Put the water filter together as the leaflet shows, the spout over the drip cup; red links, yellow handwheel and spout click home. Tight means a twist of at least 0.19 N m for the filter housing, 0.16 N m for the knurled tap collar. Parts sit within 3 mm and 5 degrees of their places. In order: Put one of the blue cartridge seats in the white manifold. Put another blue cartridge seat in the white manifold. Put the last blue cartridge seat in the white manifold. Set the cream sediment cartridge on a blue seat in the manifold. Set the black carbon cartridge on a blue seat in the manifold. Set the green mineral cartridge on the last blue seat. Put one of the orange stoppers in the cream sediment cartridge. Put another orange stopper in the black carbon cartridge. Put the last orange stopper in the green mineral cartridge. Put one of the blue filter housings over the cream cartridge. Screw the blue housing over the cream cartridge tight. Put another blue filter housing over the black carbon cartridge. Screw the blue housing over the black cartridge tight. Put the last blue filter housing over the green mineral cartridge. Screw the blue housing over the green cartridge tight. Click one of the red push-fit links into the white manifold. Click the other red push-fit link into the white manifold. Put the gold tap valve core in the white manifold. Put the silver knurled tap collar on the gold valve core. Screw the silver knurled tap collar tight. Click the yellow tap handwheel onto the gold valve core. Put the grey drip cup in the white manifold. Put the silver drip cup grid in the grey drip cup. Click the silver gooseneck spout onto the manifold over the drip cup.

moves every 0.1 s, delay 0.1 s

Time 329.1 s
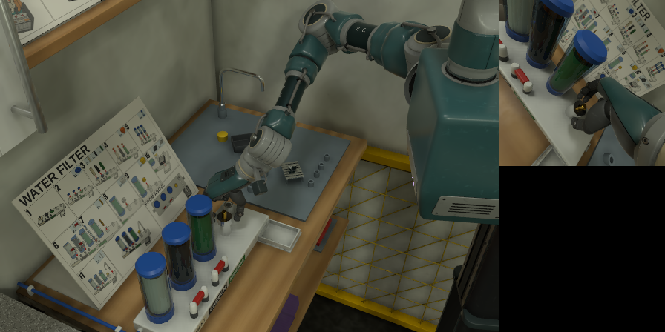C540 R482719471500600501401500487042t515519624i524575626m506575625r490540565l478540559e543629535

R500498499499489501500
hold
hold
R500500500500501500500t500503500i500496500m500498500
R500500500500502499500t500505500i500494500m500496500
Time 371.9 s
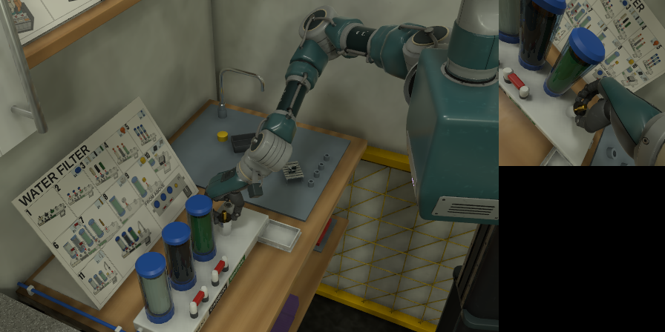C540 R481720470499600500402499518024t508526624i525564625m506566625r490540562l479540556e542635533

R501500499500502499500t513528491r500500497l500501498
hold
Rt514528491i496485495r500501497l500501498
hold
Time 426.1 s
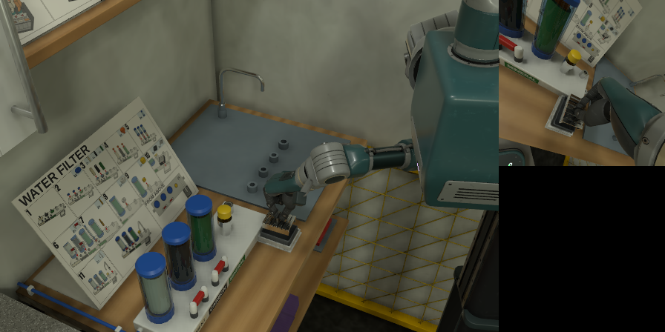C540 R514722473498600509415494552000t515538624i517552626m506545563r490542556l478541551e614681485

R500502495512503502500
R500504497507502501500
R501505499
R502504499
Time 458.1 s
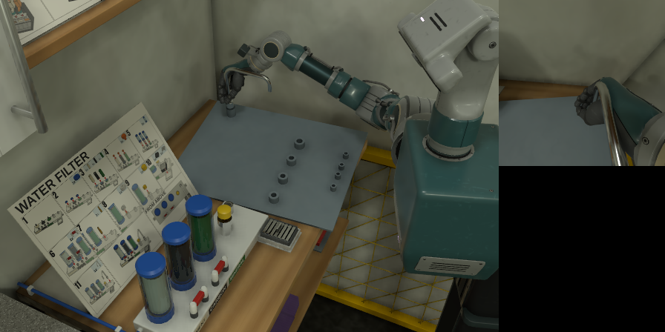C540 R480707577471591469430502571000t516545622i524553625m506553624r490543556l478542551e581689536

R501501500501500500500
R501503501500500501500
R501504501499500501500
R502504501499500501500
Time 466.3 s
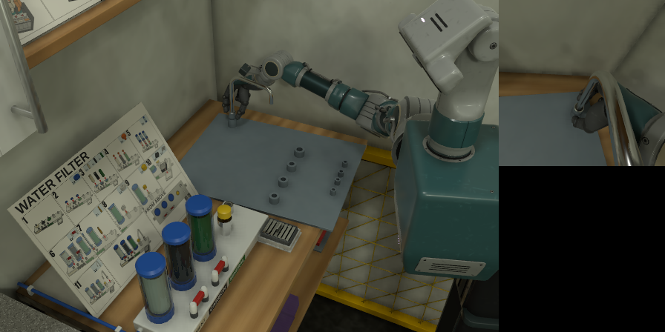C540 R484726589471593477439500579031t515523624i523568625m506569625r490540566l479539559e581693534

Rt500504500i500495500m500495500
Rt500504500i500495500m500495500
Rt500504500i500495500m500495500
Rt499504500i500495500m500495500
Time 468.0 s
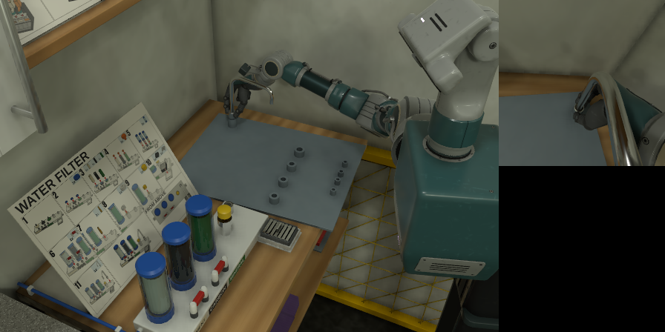C540 R484725589471593477439501579016t515530624i524561626m506561625r490540559l479540553e581693534

R502487499t502507498m500497499r499501499
R501489499l500501499
R500489499t502508498i499496499r500501499l500501499
R501488498r500501499
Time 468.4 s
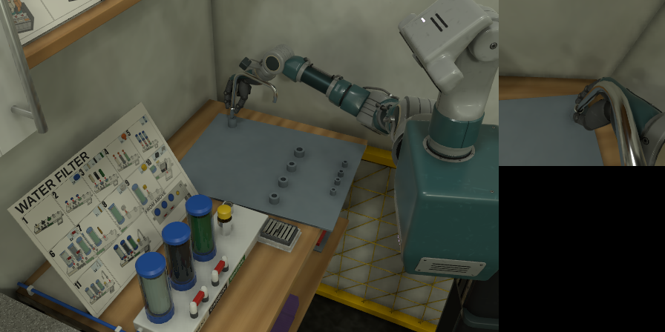C540 R484720589470593477439500579016t515529624i524560625m507560625r490541557l478541551e581691535

R501489499
Rt502510497i500495498r500502499
R501498499t502511497m499496498
Rt502512496i499494498
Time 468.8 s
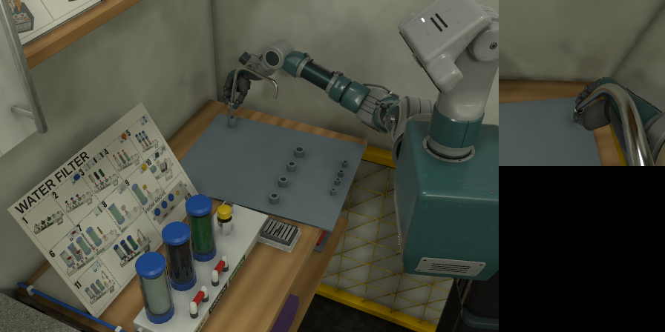C540 R484717589470593477439500579016t515530624i524560625m507560625r490543556l478542551e581690536

Rt502512497
hold
hold
R501489498
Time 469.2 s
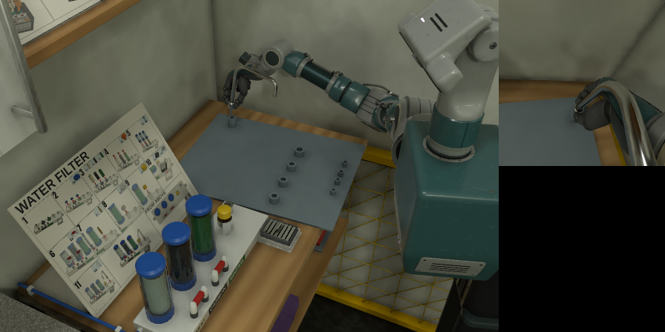C540 R484717589470593477439500579015t515530624i524561625m506560625r490543556l478542551e581690536

R501481495
R501480484500499499500
R501488471
R501493464500499498500
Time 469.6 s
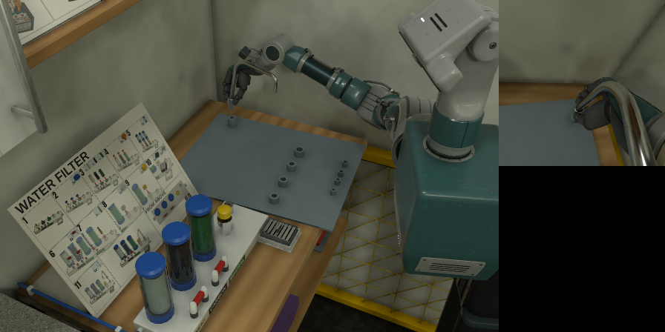C540 R484712586471593477439500579015t515530624i524561625m506560625r490543556l478542551e582689536

R501497461500498498500e510504497
R500498460499498498500
R500498461499498498500
R500498461500498498500
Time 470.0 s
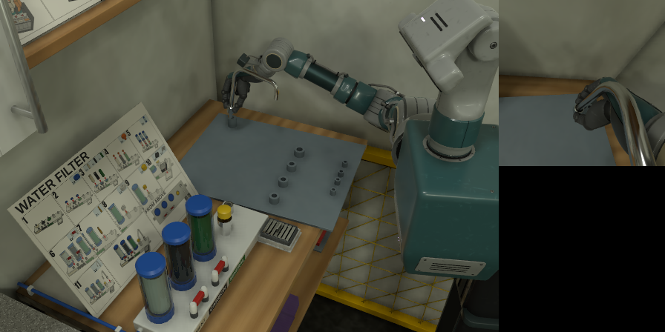C540 R484710571474594476437502578015t515530624i524561625m506560625r490543556l478542551e586691535

R501498460500498498500
R501498460499498498500
R500498461499498498500
R500498461500498498500
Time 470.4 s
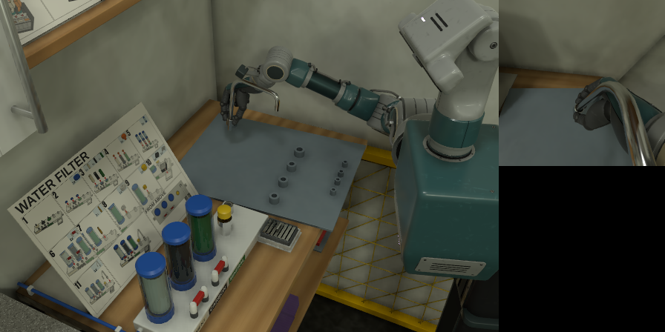C540 R484709555476594476435504576015t515530624i524561625m506560625r490543556l478542551e588694533

R500498461500498498500
R500498461500498498500
R500497461500498498500
R500498461499498498500
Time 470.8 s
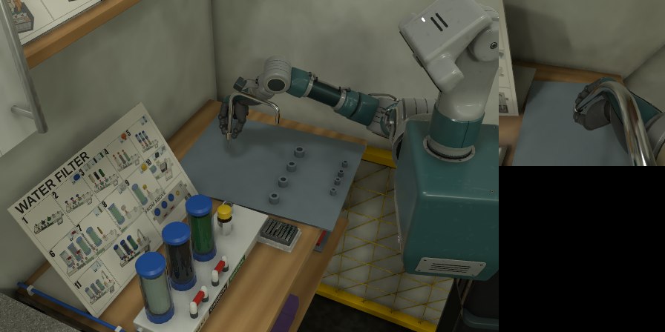C540 R484709539480595475434505575015t515530624i524561625m506560625r490543556l478542551e587695532

R500498461499498498500
R501498461500498498500
R501497461500498499500
R500498461500498499500e488502499
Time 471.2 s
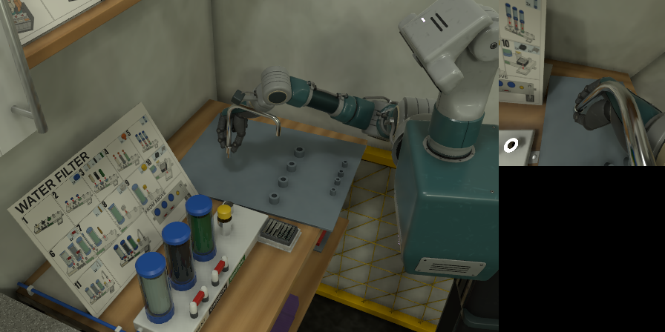C540 R484708521483595475432507573015t515530624i524561625m506560625r490543556l478542551e582697532

R500498461500498498500
R500498461500498498500
R500498460499498498500
R500498460500498498500
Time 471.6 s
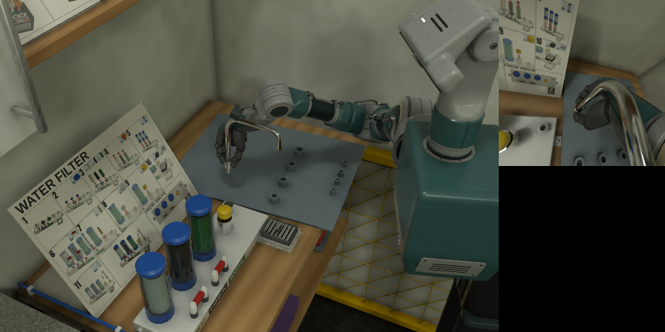C540 R484708507485596475430508571015t515530624i524561625m506560625r490543556l478542551e576698531

R500499462500498498500
R501504468500498498500
R501509475
R501512486
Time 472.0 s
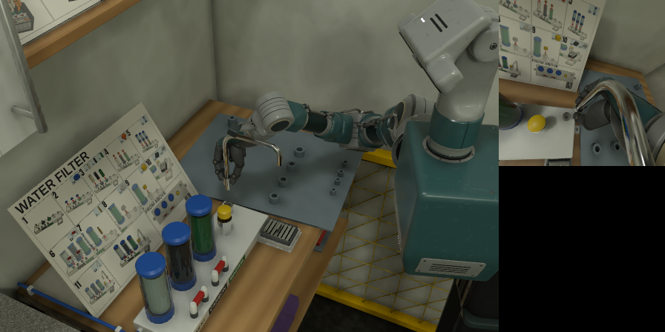C540 R484709491489596475429510569015t516530624i524561625m506560625r490543556l478542551e566703525

R501511495
R501506499
hold
hold
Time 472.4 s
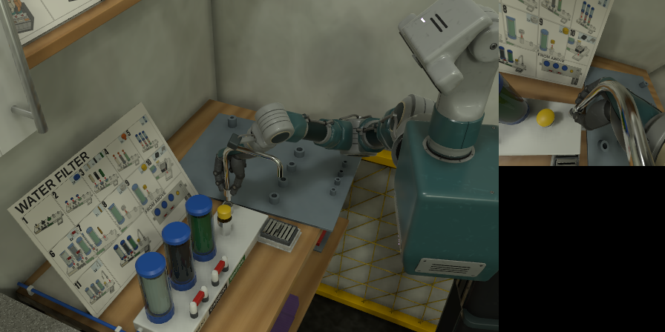C540 R484713489489596474429510569015t516530624i524561625m506560625r490543556l478542551e568704525

hold
hold
hold
R501504499500499501500
R501507499499499502500
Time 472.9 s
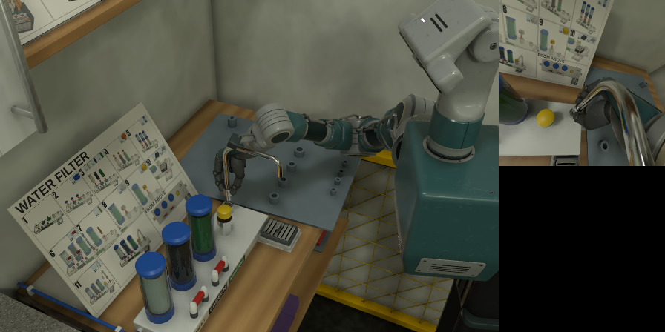C540 R484713488489596474428510569015t516530624i524561625m506560625r490543556l478542551e568704525

R501508499
R500506499
R500506498
R501506498
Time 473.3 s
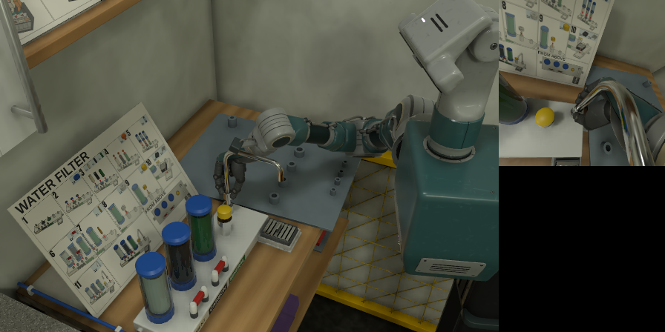C540 R484717488488596473428510568015t516530624i524561625m506560625r490543556l478542551e571705524

R501507499
R501508499
R501509498
R501507498
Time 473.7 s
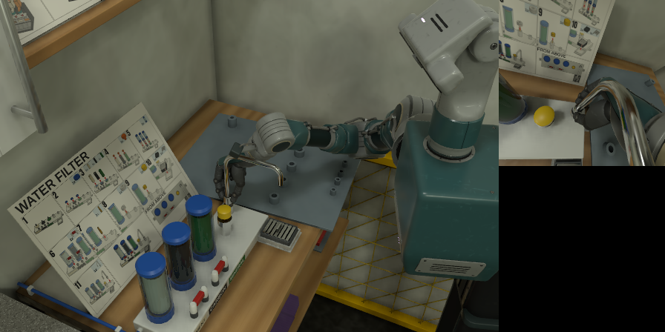C540 R484720489488596473428510568015t515530624i524561625m506560625r490543556l478542551e572706524

hold
hold
hold
hold
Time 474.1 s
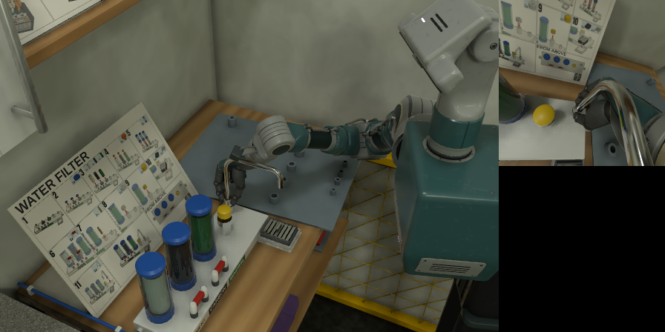C540 R484721488488596473428510568015t515530624i524561625m506560625r490543556l478542551e573706524

hold
R500500499
R500500498
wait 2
Rt501509497i499495498m501497499
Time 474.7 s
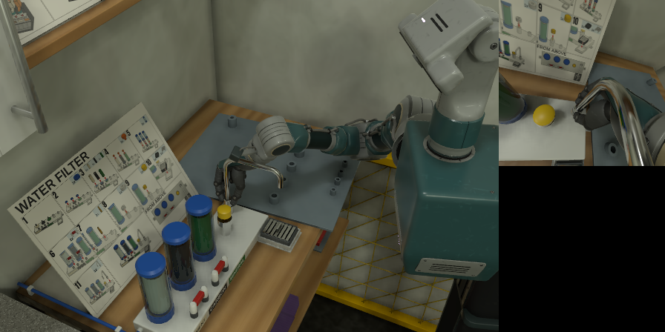C540 R484721488488596473428510568015t515531624i524561625m506560625r490543556l478542551e573706524

Rt500503500i500498500m500499500
Rt500499500i500501500m500501500
R500499499t501499500i500501500
Rt501499500i500502500m500502500
